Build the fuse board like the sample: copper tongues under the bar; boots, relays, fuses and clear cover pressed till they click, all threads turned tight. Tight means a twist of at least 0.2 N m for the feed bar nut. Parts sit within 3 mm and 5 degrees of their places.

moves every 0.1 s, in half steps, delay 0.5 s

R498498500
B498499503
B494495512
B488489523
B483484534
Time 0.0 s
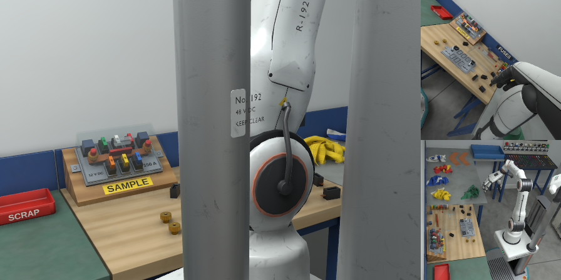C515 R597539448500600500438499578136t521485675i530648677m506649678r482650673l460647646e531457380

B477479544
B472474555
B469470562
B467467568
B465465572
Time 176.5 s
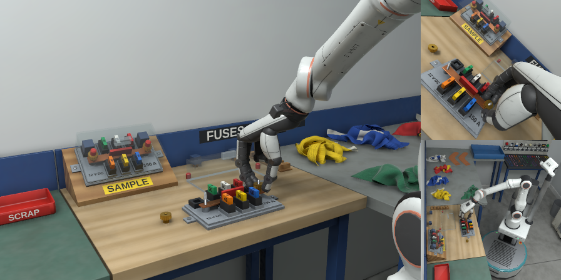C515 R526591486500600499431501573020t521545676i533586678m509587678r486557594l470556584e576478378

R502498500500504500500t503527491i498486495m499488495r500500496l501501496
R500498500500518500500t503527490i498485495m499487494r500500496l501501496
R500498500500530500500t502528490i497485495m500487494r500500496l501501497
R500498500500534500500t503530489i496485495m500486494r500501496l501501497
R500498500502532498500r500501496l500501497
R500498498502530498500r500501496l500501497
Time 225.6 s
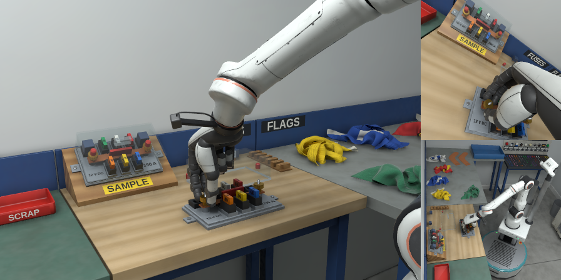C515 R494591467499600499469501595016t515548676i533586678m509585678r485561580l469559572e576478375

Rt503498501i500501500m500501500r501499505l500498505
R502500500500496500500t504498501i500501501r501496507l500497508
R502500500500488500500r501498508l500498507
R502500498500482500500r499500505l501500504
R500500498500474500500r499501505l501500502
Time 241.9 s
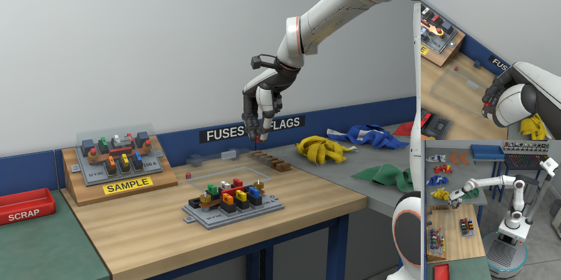C515 R529569514499600501455499589004t522552676i534577678m509577678r485560580l469559572e573480392

R497542468
R499530490
R498514498
R500504498498500500500
hold
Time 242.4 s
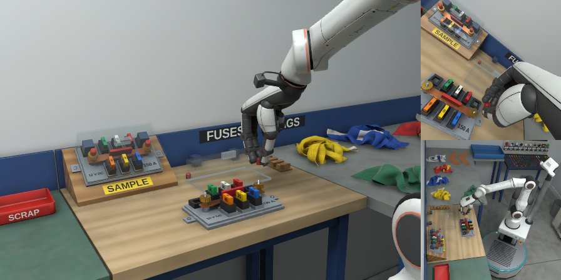C515 R527579487499600501451499587004t522552676i534577678m509577678r485560580l469559572e579479369

hold
hold
hold
R500500500
hold
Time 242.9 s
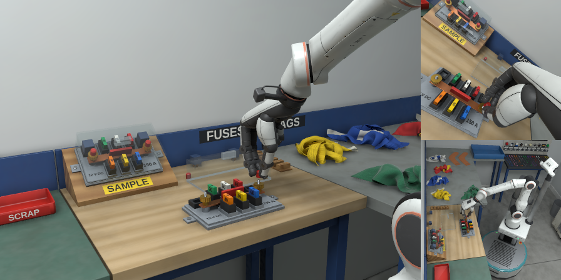C515 R526583486500600500451500587004t522552676i534577678m509577678r485560580l469559572e579479370

R500500500
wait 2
R498504500502500502500
R498510502505500503500
R498516500
R500518498
hold
R500502500
R500500500502500500500
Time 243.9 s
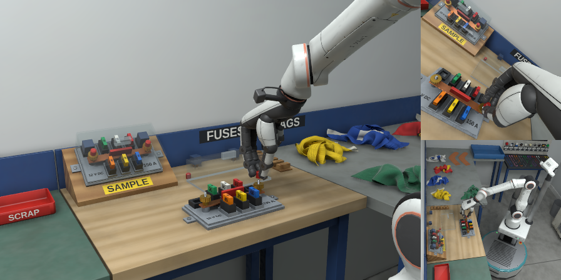C515 R526584486498600501451498587004t522552676i534577678m509577678r485560580l469559572e579479370

hold
hold
Rt501507498i499497499m500497499r500501499
Rt500502500i500499500m500499500
Rt500499500i500501500m500501500r500499500
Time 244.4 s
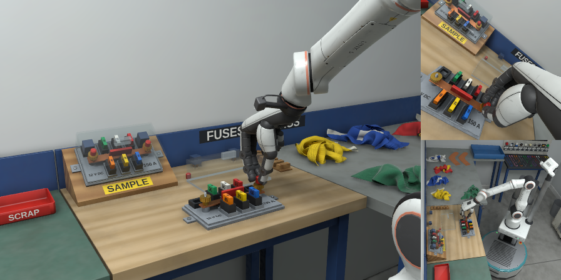C515 R526586486498600501451498587004t522552676i534577678m509577678r485560580l469559572e578478371

Rt500499500i500501500m500501500r500499500
Rt500498500i500502500m500502500
Rt500498500i500503500m500503500
Rt500495500i500506500m500507500r500500502l500499502
Rt500496500i500506500r500499505
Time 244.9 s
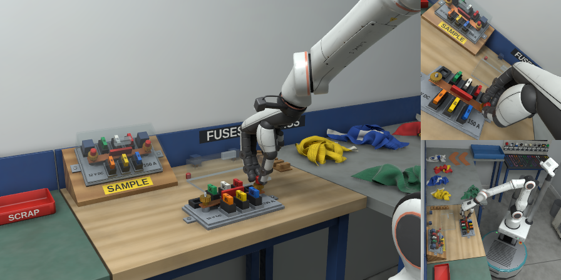C515 R526586486498600502451497587005t522551677i534577678m509578678r486561580l469559572e579478370

Rt500499500l501498507
Rr500498509l501499505
Rl502497505
Rr500499506l501498504
Rr500500503l501499505
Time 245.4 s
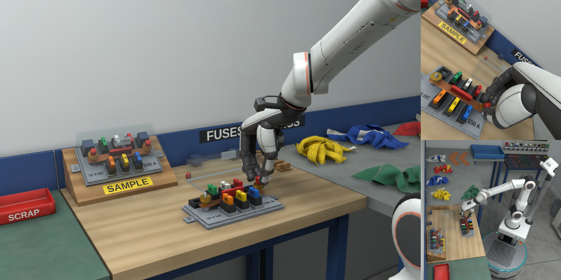C515 R526586486498600502451497587015t521546677i534583678m509583678r486560581l468558573e579478371

R500494500r500500503l500500503
R500488500l500500502
R500484498498500500500
R501486496496500499500
R502490498496500499500
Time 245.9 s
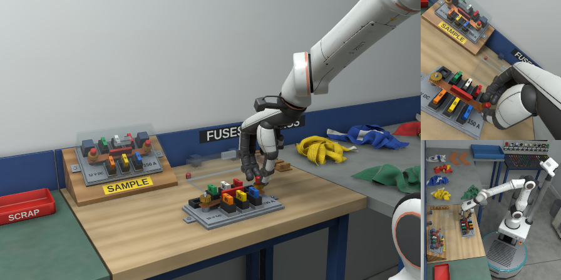C515 R526586486498600502451497587018t521546677i534585678m509586678r486557591l470555581e579478371

hold
hold
hold
Rt500503500i500497500m500497500
Rt500505500i500495500m500495500
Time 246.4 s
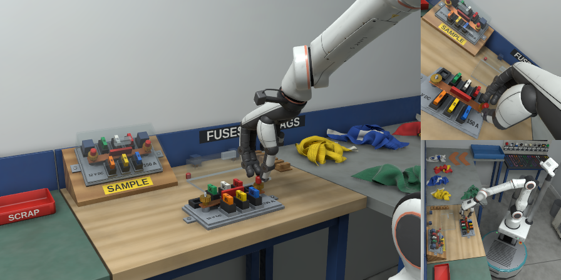C515 R526583486499600500451499587018t521546677i534585678m509586678r486557594l469555584e579479370

Rt500505500i499495500m500495500
Rt500505500i499494500m500495500
Rt500504500i500494500m500495500
Rt500504500i500494500m500495500
Rt500504500i500495500m500495500
Rt500504500
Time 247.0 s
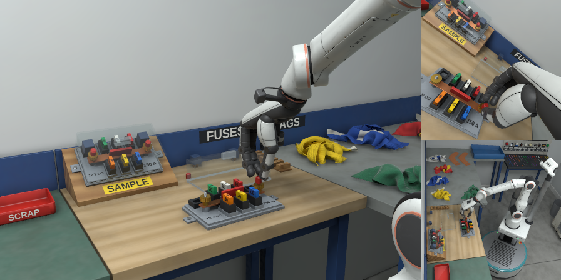C515 R526583486499600500451500587011t521550677i534582678m509582678r486557594l469555584e579479370

Rt500501500m500499500
Rt501513495i498493497m499493496r500500498l501501499
R500502498t501515495i498491497m499492496r500500496l501501497
R500504498t501511496i499493497m500494497r500500496l501501496
R500508500t501505499i499496499m500498500r500500496l501501496
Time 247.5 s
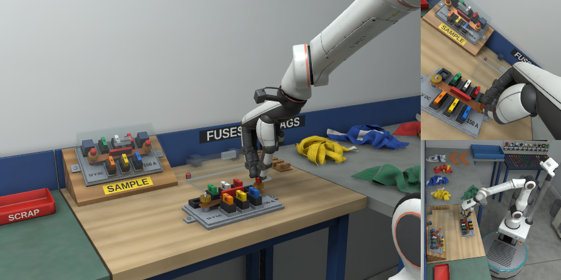C515 R526583486499600500451500587000t522556677i534574679m509575678r486557594l469555584e579479370

R500514500t500504499i499497499r500501497l500501498
R500522498r500501499
R500528498l500500501
R500534498r500500501
R500534498
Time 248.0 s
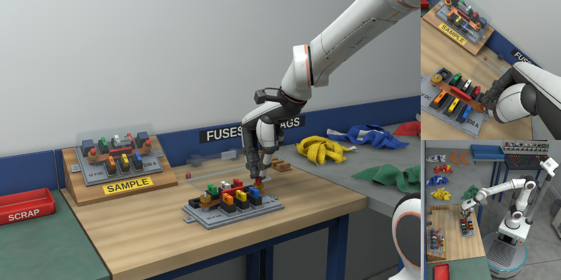C515 R526584486499600500451500587000t522559676i534571678m509571677r486557590l470556581e579478370

Rr500500501l501500501
hold
hold
R500522498t501504499i500501500m500501500r499500501l500499501
R498510498t501498500i501506501m500506501r500500502l500499502
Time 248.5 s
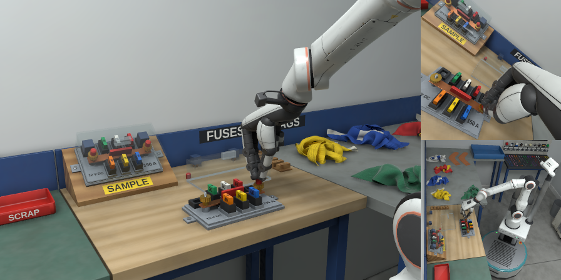C515 R526585486498600501451498587000t521558676i533569677m508571677r486558589l470557580e579478371

R498504498t500492501i501515502m500512501r500500503l500500503
R498500498t500489501m501513501r500500503l500500503
Rt500490500i501513500m501510500
R500500500t500495500i499504499m500504500
R500508500t500499500i499501499
R500514500m500499500
R500510500i500499500
hold
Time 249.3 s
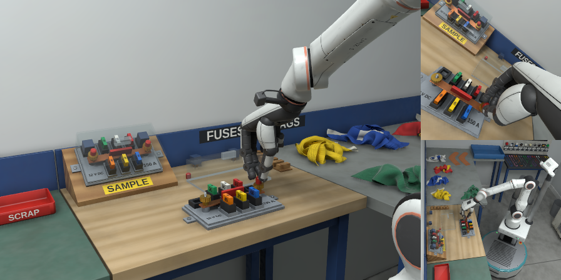C515 R526585486499600499451500587009t521552677i534582679m509582678r486558593l470556584e579479370

hold
Rt500503500i500497500m500498500
Rt500505500i500495500m500495500
Rt500505500i500495500
Rt500505500i500494500m500495500
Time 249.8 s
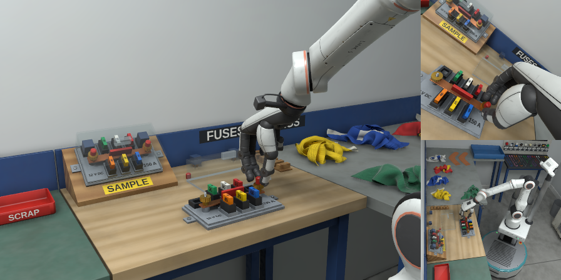C515 R526587486499600499451500587017t521547677i533586678m509585678r486558593l469556585e578478372

Rt501500500i500494500m500495500
Rt500501500i500499500m500499500
Rt501506498i499498499m500498499r500500499l501500499
Rt501512497i499497498m499497498r500500496l501501496
Rt501515495i499494497m499495497
Rt501513496r500500496l501501496
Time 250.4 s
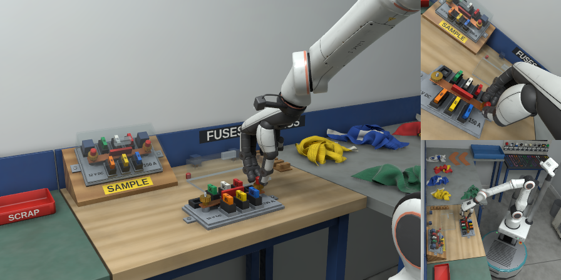C515 R526587486499600500451500587007t521552677i534580678m509581678r486558593l469556585e578478371

Rt501513496i499493498m500494498r500500496l501501497
Rr500500496l501501497
Rm500495498r500501496l500501497
Ri498494498r500501496l500501497
R500498500
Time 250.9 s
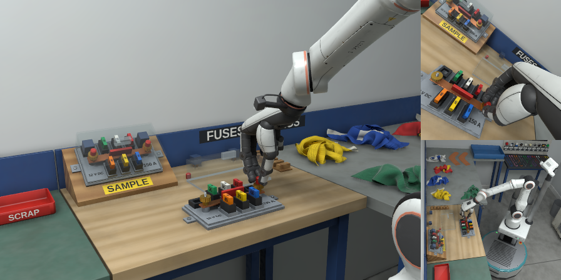C515 R526587486499600499451500587004t521553677i534579678m509579678r486558590l470557581e578478371

R500494500r499501496l500501497
R500492500
R500492500
Rr500502498l500500498
hold
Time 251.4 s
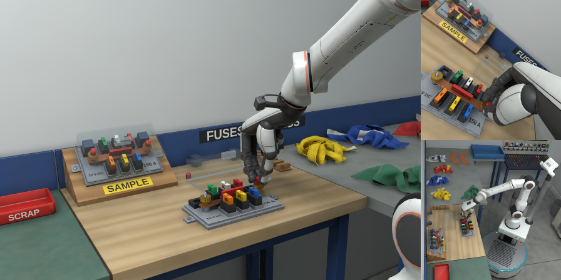C515 R526587486499600500451500587003t521553677i534578678m509578678r486558584l470558576e578478371

hold
R500494500t501507498i499497499m500498499l500500501
R500496500t500501500i500500501m500500501r500499501
R500498500t500499500i500501500m500501500
Rt500499500i500502500m500502500
R500490498t500498499i500502499m500503499
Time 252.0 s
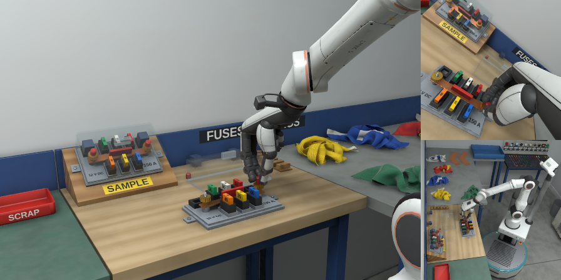C515 R526587486499600499451500587004t521553677i534578678m509578678r486560579l469559572e578478371

R498478500i500503500m500503500
R494462513t500492500i500509500m500508500r500498504l501498503
R486454528t500491500i500510500m500509500r500496505l501499505
R476454556t500493500r500498508l501498507
R465462578500498498500
R459470591r500500504l500500504
R456478596r500500503l500500502
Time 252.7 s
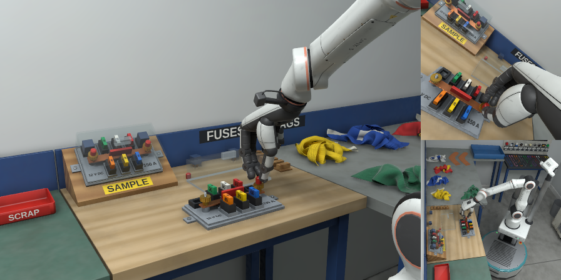C515 R526584486499600500451499587010t521550676i534581678m509582678r486560580l468559573e579478370

R459488593502498502500r500500503l500500502
R461496591r500500503
R469514574l501499502
R477528548r500501502
R487530524
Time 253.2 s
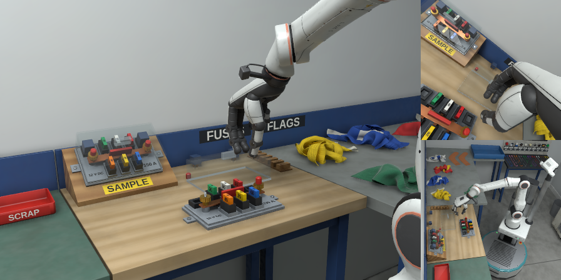C515 R518572506500600499450501586028t521542676i534591678m509591678r486557590l469557581e572480389

R497522505
R502512498
hold
R502498498
hold
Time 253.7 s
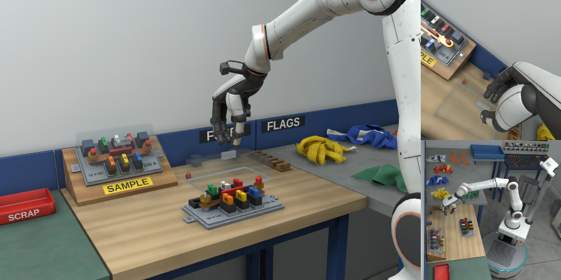C515 R510575525500600498449501586028t521541676i534591678m509591678r486557593l470556584e566485406

hold
hold
hold
hold
R501498496
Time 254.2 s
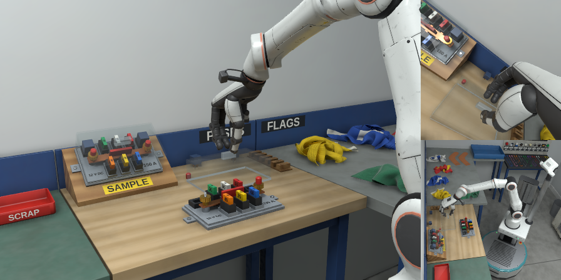C515 R509578526499600500449500586028t521541676i534591678m509591678r486557594l470556584e566485407

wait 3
R500510500500498500500t500505500i500494500m500495500
R500522500
R500524498i500494500m500495500
R500518498t500504500i500494499m500495500
Rt500504500i500494500m500495500
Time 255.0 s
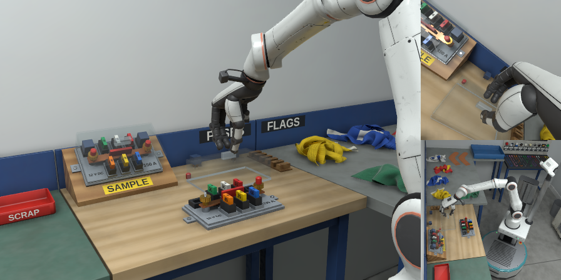C515 R510578526499600500449500586028t521541676i534591678m509591678r486557594l470556584e566485406

Ri500494500m500495500
Rt500505500i499495500m500495500
Rt500505500i499499500m500495500
Rt500501499i499497499m500499499
Rt501510497i499493498m500496498r500500498l500500499
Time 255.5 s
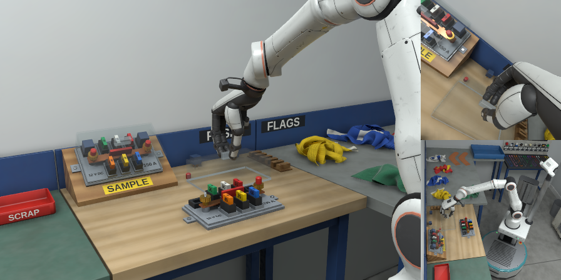C515 R509583526499600500448500586015t521547677i534583678m509584678r486557594l470556584e565486408

Rt502519493i498489496m499492495r500500496l501500496
Rt503525491i497487495m499489494r500500496
Rr500500496l501501496
Rt503524491i497487495m499489495r500500496l501501497
Rr500500496l501501497
Rr500501496l500501497
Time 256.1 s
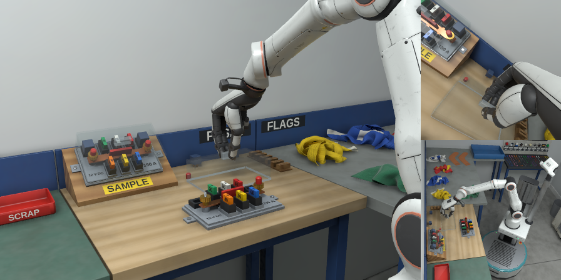C515 R509583526499600500448500586008t521550677i534579679m509579678r486557593l470556584e565486408

R502492498r499501496l500501497
R504484499
R519474507t503524492r499501496l500501497
R534470513
R543478516
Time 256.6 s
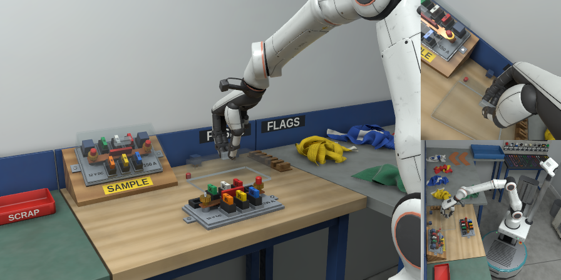C515 R509583526499600500448499586006t521551676i533578678m508578677r486557586l470557578e565486408

R543494516r500502498l500501499
R526508510
R509512503
R500506498500500498500
hold
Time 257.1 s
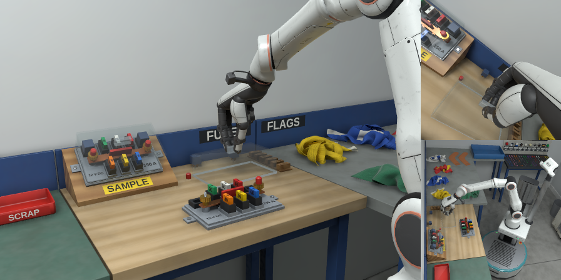C515 R515579528499600500448500586006t521551676i533578678m508579677r486558581l469559573e567485408

R500496498
hold
hold
R501502496500502502500
R501506496503502504500
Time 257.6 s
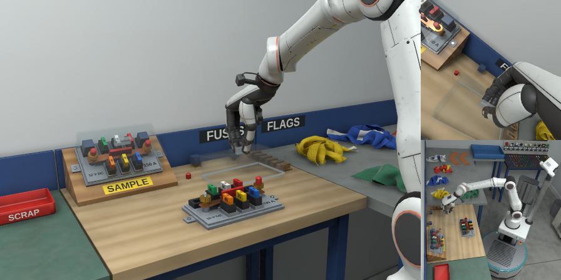C515 R519581530499600499448500586006t521551676i533578678m508579678r486560580l469560572e568486409

R501508496
R499506496
R500504498
hold
hold
Rt501512497i499493498m500494498
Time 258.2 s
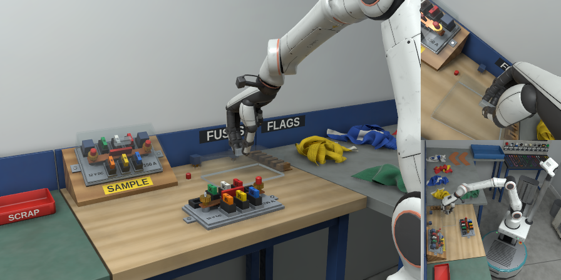C515 R519582530498600500449499586006t521551676i533578678m508579678r486560580l469560572e568486409

Rt500499500i500499500m500499500
Ri500501500m500501500
Rt500499500i500502500m500502500
Rt500499500i500503500m500503500
Rt500498500i500503500m500503500
Rt500491500i500510500m500509500r500500504l501497503
Rt501489500m500509500r500498505l500498504
Rt501489500r500496506l501497508
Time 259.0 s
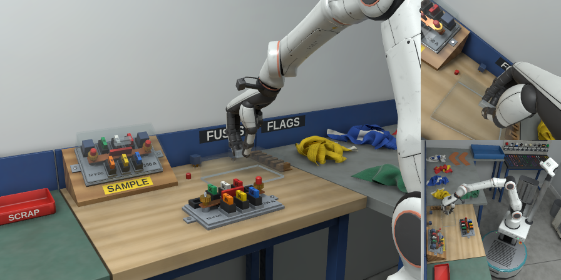C515 R519583530498600501449499586009t521549677i534579679m508579678r486560580l469560572e568486409

Rt501492500i500503499r500498508l500499505
hold
Rr500501505l501500502
Rr500500503l501500502
Rt500500501r500500503l501500502
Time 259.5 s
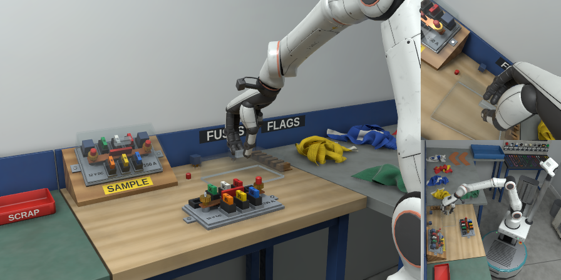C515 R519583530498600500449499586024t521543676i534588679m509588678r486559583l469558575e568486409

R500494498l500500502
R502484498t500501501
R495466497t500503500l500499502
R486446498t500505500l501499501
R460440500500504500500
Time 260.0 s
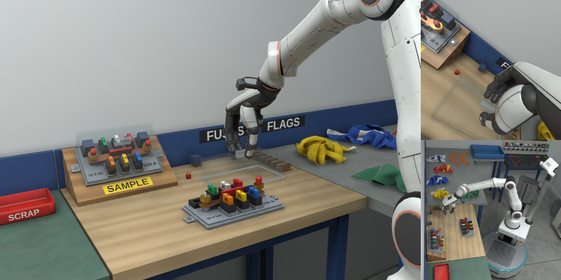C515 R519583530498600500449499586033t522536676i534591678m509591678r486557592l469556582e568486409

R429448501500508500500
R403464501500508498500
R393484500500510498500
R395510500500510498500
R407534500500508500500
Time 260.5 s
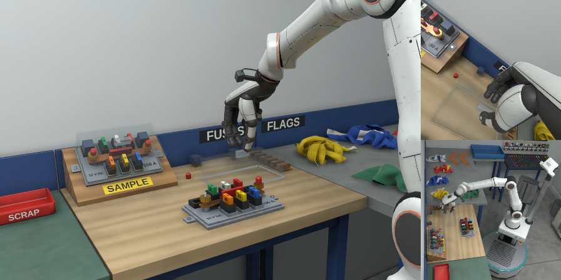C515 R518576530498600500449499586031t522539677i534591678m509591678r486557594l469555584e568485407

R427556501500506500500
R451574499
R473580498502502502500
R490576498
R500558498
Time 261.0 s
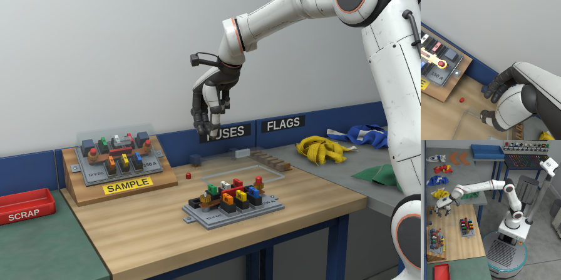C515 R493569531500600499457500590028t522541677i534591678m509591678r486557594l470555584e559489412

R504538497
R504520497
hold
hold
hold
